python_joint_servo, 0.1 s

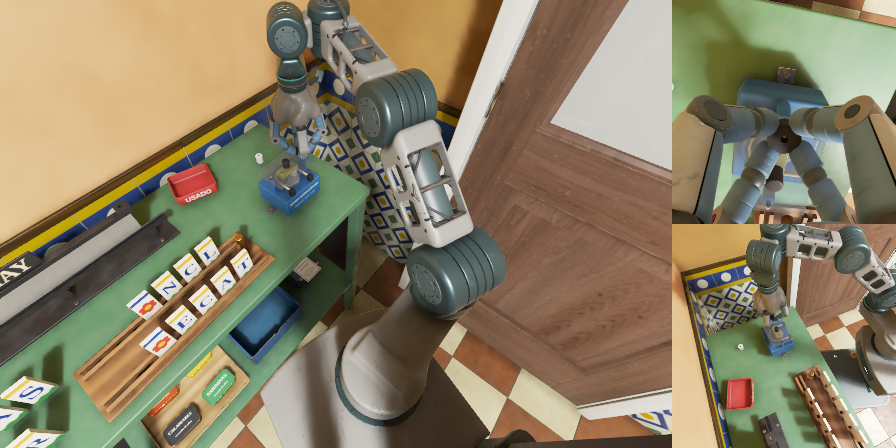R joints 73 -70 44 46 -70 90 -98, 556 -114 120, -1 0 -100, -96 27 1, 20, tips 0 -19 156, 19 0 157, 0 20 157, -20 0 156. Torso joints 513. Base. Camera 3 125 635, 50 -31 -81, -52 -85 0
arm.servo_j([1.275, -1.219, 0.770, 0.808, -1.216, 1.571, -1.703])
arm.gripper.move(0.020)
arm.move_thumb(0.000, -0.019, 0.156)
arm.move_index(0.019, 0.000, 0.157)
arm.move_middle(0.000, 0.020, 0.157)
arm.move_ring(-0.020, 0.000, 0.156)
torso.move(0.513)
base.move(0.000, 0.000, 0.000)

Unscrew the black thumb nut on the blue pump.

arm.servo_j([1.287, -1.236, 0.764, 0.804, -1.208, 1.575, -1.680])
arm.gripper.move(0.006)
arm.move_thumb(0.000, -0.015, 0.154)
arm.move_index(0.012, 0.000, 0.153)
arm.move_middle(0.000, 0.013, 0.153)
arm.move_ring(-0.012, 0.000, 0.153)
